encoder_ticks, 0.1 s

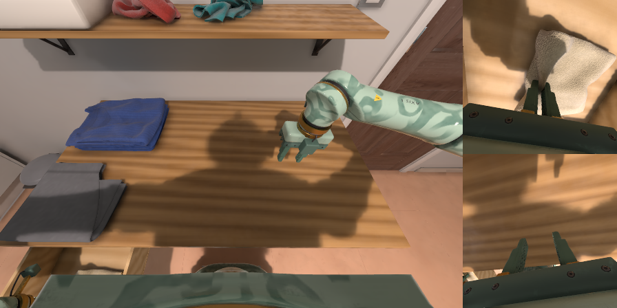R joints 83 47 -81 117 -132 105 35, 431 -172 923, 1 10 -99, 1 -99 -10, 45. L joints 40 88 -122 99 5 -4 -91, 77 504 648, -1 -12 -99, 2 -99 12, 8. Torso joints 302. Base. Head 0 54. Camera 153 0 1327, 58 0 -81, 0 -100 0
2995,2587,1125,3383,550,3242,2451,45,2506,3051,664,3175,2103,1997,1018,8,302,0,0,2048,2048,2666

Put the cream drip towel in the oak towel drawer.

2995,2587,1125,3383,550,3242,2451,45,2504,3049,666,3170,2101,1994,1023,4,302,0,0,2048,2048,2666
